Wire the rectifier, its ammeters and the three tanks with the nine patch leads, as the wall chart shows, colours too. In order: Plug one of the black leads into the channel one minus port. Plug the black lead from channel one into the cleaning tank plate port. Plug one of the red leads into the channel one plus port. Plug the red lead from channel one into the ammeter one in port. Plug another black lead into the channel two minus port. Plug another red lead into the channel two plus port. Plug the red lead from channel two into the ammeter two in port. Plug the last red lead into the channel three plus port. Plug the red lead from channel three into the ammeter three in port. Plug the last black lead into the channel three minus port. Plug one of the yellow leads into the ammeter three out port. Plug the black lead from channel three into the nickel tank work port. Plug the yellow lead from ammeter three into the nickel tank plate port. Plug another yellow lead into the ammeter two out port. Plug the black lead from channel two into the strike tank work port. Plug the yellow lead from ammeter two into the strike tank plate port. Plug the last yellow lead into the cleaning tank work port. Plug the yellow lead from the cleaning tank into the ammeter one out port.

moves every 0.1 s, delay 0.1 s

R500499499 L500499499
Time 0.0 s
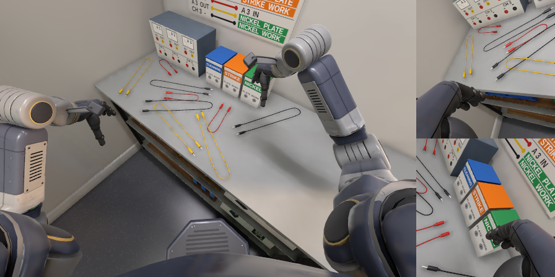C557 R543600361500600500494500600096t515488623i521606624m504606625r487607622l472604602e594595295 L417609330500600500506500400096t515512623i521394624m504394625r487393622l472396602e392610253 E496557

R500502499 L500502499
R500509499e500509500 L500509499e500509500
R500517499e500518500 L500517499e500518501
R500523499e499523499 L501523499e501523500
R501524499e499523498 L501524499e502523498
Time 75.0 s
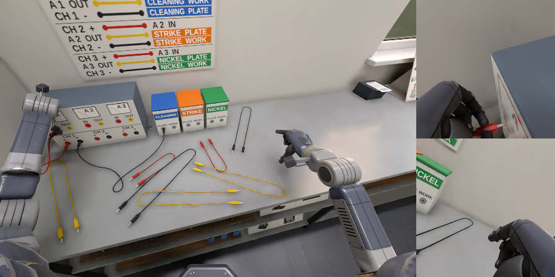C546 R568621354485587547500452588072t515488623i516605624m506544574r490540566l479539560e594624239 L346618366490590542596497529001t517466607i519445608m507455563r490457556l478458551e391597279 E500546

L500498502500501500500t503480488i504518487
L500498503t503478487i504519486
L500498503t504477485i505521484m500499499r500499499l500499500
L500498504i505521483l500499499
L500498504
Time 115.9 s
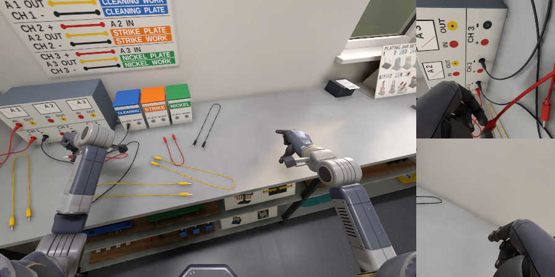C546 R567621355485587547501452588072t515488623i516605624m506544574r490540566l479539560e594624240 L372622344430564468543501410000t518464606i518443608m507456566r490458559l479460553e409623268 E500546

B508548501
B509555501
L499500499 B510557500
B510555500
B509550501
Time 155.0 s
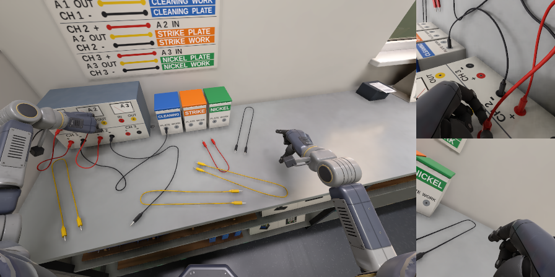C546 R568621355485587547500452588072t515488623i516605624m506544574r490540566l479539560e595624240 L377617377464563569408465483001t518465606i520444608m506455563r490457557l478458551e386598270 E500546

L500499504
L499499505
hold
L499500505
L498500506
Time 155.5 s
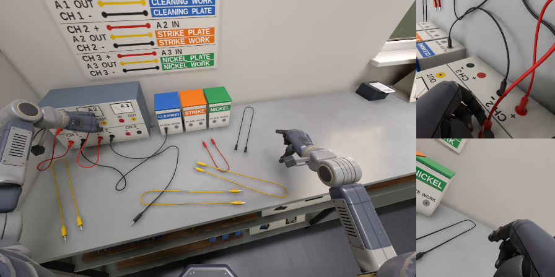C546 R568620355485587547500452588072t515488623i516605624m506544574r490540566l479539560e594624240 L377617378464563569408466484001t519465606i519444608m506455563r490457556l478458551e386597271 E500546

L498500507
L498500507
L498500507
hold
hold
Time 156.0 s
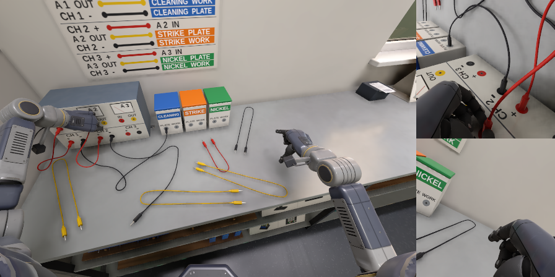C546 R568620355485587547500452588072t515488623i516605624m506544574r490540566l479539560e594624241 L377617380464563569408466484001t520465606i519444608m506455563r490457556l478458551e386596273 E500546

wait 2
L499500502
L500500499501499500500
L501500497
L501500496
L501500496t501478486i505520485
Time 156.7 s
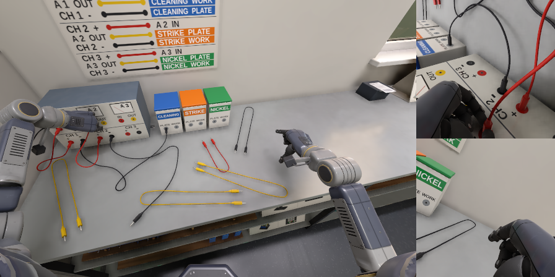C546 R568621355485587547500452588072t515488623i516605624m506544574r490540566l479539560e595624240 L377617379464562569408466482001t520465606i519444608m506455563r490457556l478458551e387597271 E500546

Lt501478485
Lt501477484i505522483
hold
L501499499
hold
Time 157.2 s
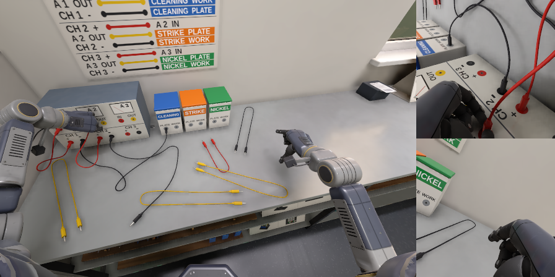C546 R568620354485587547500452588072t515488623i516605624m506544574r490540566l479539560e595624239 L377617378464562569408466482001t519465607i519444609m506455563r490457556l478458551e387597271 E500546

hold
L500499498
L500499499
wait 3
Lt501478486i505521484
Lt500489494i502511493
Lt500501500i500501500
Lt500502500i500499500
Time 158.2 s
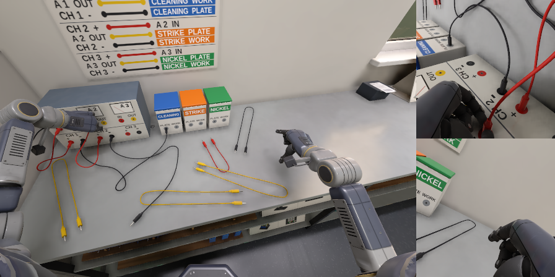C546 R568620354485587547500452588072t515488623i516605624m506544574r490540566l479539560e594624240 L377617379464563569408466483001t519465607i518444609m506455563r490457556l478458551e387597271 E500546

Lt500503500i500497500
Lt500504500i500496500
Lt500505500i500493499m500501503r500501502l500501502
L501499499t499502500i499495499m500502507r500503504l500501503
Lt499500500i499498499m500502507r500502506l501503504
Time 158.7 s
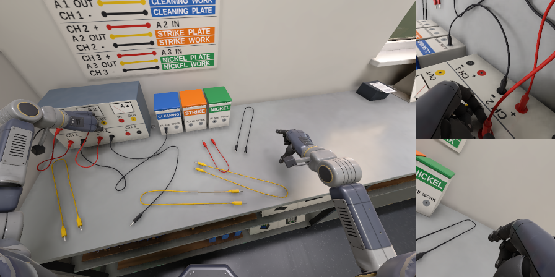C546 R568620354485587547500452588072t515488623i516605624m506544574r490540566l479539560e595624240 L377617379464562569408466482009t519470607i518438608m506455564r490458557l478459552e387597271 E500546

Lm500501507r500501504l501501505
Lm500500505
Lt500499500m500500502r500500502l500500503
Lm500499502r500500502
Lt500501500i500499500r500500502l500500502
L502495494i500498500r500500502
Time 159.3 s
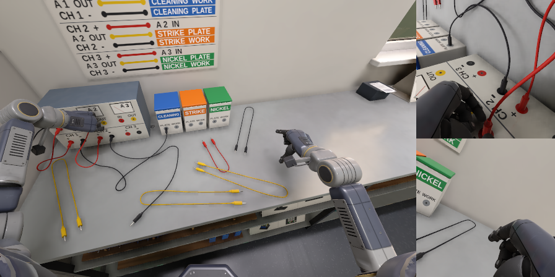C546 R568620354485587547500452588072t515488623i516605624m506544574r490540566l479539560e595624240 L377617378464562569408466483007t518469607i518437608m506457573r490460563l479461558e387597271 E500546

L503489485m500500501r500500502
L504485478499497499500
L505483476497491498500
L505485478496485497500
L505488481494479496500
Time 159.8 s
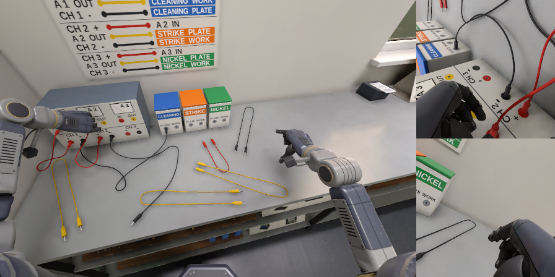C546 R568620354485587547500452588072t515488623i516605624m506544574r490540566l479539560e595624240 L379611370460564566408467477010t518470607i518435608m506456574r490459566l478460559e385599266 E500546

L505490482493475495500
L505492482493474494500e496494499
L505493482494473493500
L505494482494472492500
L506497482495471491500
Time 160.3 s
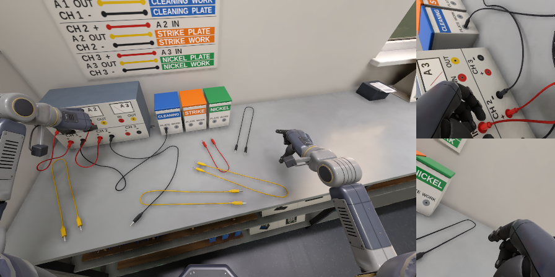C546 R568620354485587547500452588072t515488623i516605624m506544574r490540566l479539560e595624240 L380607359444575535424470442010t518470607i518435608m506456574r490459566l478460559e383597263 E500546

L507499483496471490500
L507501483496471490500
L508503482497472490500
L509504482498473490500e503504501
L509504483499474491500
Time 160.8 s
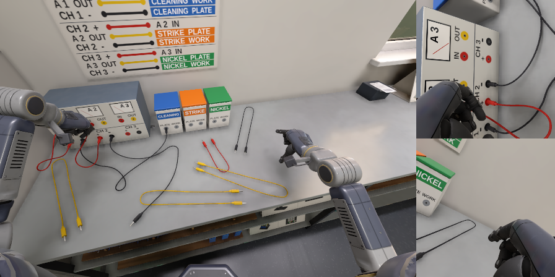C546 R568620354485587547500452588072t515488623i516605624m506544574r490540566l479539560e595624240 L384607348451587498461476411010t518470607i518435608m506456574r490459566l478460559e385598266 E500546

L509505484500476492500
L510507487501480493500
L508509490501486495500
L505510493500491497500
L503507496500495498500
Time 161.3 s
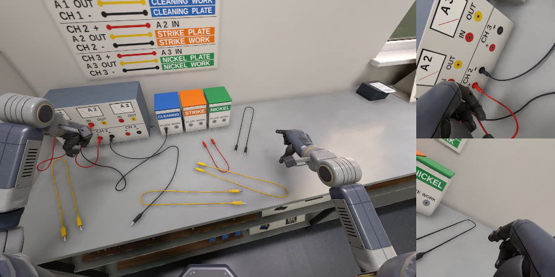C546 R568621354485587547500452588072t515488623i516605624m506544574r490540566l479539560e594624240 L390612340468593482496479402010t518470607i518435608m506456574r490459566l478460559e388603265 E500546

L502503498
hold
hold
L500499499 B500499500
B500494499
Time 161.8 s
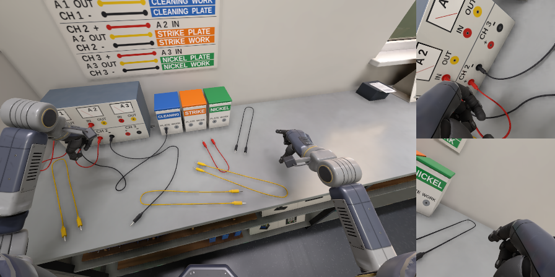C546 R568621354485587547500452588072t515488623i516605624m506544574r490540566l479539560e594624240 L391614339471594480500479402010t518470607i518435608m506456574r490459566l478460559e389605264 E500546

B501485497
B502474495
B503465493
B503456491
B503449490
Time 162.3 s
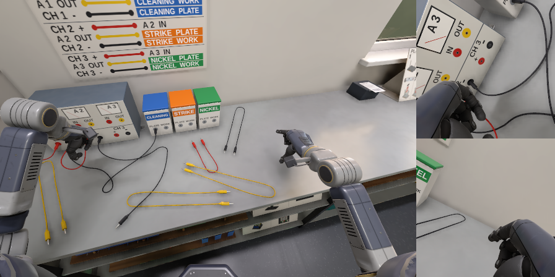C546 R568621354485587547501452588072t515488623i516605624m506544574r490540566l479539560e593624240 L391614339471594480500479402010t518470607i518435608m506456574r490459566l478460559e387605264 E500546

B503443489
B504439488
B504436488
B504435487
B504435487
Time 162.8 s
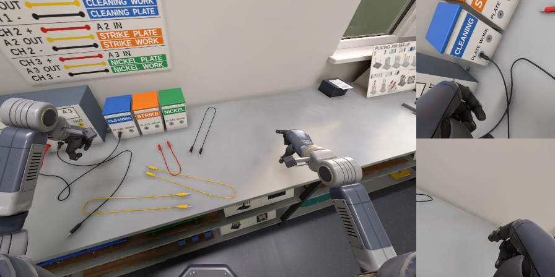C546 R568621354485587547500452588072t515488623i516605624m506544574r490540566l479539560e591624240 L391614339471594480500479402010t518470607i518435608m506456574r490459566l478460559e385605263 E500546

B504436488
B504440489
B504446489
B503452490
B502459492
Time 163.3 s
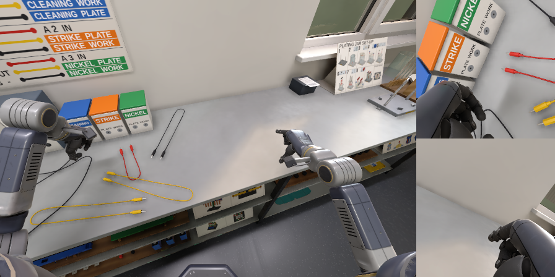C546 R567621354485587547501452588072t515488623i516605624m506544574r490540566l479539560e591624240 L390613339470593480500479402010t518470607i518435608m506456574r490459566l478460559e385605263 E500546

B502468494
B502478496
B501488498
hold
hold
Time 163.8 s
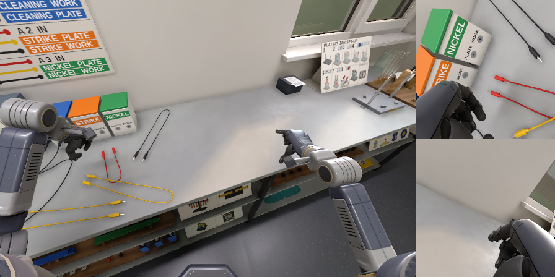C546 R567621354485587547501452588072t515488623i516605624m506544574r490540566l479539560e593624240 L390613339470593480500479402010t518470607i518435608m506456574r490459566l478460559e387605264 E500546

hold
hold
hold
hold
hold
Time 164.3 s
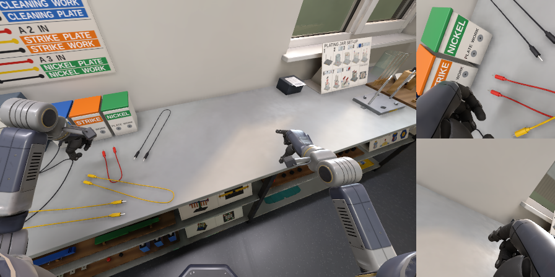C546 R568621354485587547501452588072t515488623i516605624m506544574r490540566l479539560e594624240 L390614339471594480500479402010t518470607i518435608m506456574r490459566l478460559e388605264 E500546

hold
L501504502501496499500
L503509505501491497500
L505512505502484494500
L506513503504478493500
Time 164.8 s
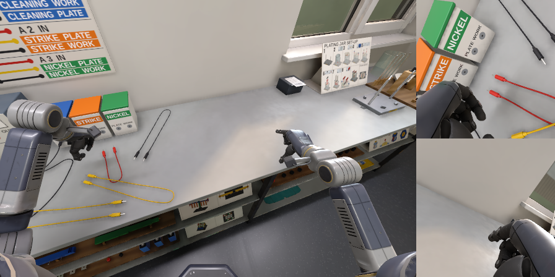C546 R568621354485587547500452588072t515488623i516605624m506544574r490540566l479539560e594624240 L391616341476595479509480402010t518470607i518435608m506456574r490459566l478460559e390606265 E500546

L506513501505474492500
L506513501506472491500
L506513502507472492500
L505512503507472493500e512512500
L504510505508471493500e512510501
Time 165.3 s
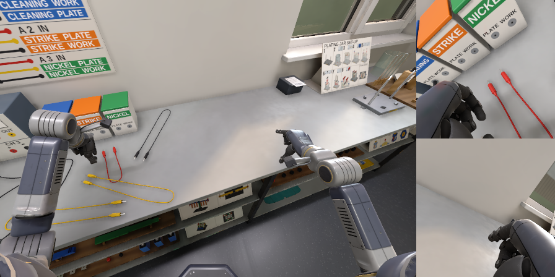C546 R568621354485587547500452588072t515488623i516605624m506544574r490540566l479539560e594624240 L396625343504599485558486420010t518470607i518435608m506456574r490459566l478460559e398615266 E500546

L504510506509471494500e514511502
L503509507510472496500e514511502
L502508508510472497500
L501507509511472498500
L501507510511472499500
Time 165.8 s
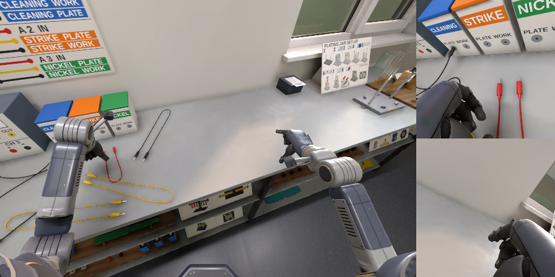C546 R568620354485587547500452588072t515488623i516605624m506544574r490540566l479539560e594624240 L398630348514599507589490455010t518470607i518435608m506456574r490459566l478460559e404620267 E500546

L501506510511472499500
L501506510511472500500
L500506511511473502500e510500511
L500507512510473503500e509498513
L500507512510474504500e510497516
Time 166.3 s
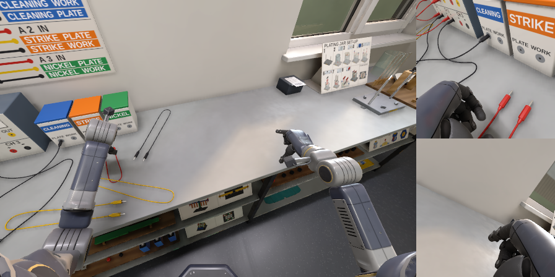C546 R568621354485587547500452588072t515488623i516605624m506544574r490540566l479539560e594624240 L397633355503594533600495505010t518470607i518435608m506456574r490459566l478460559e412623271 E500546

L500507512509475505500
L499506512507479505500
L499505510506483504500
L499505508504488503500
L500505507502493502500
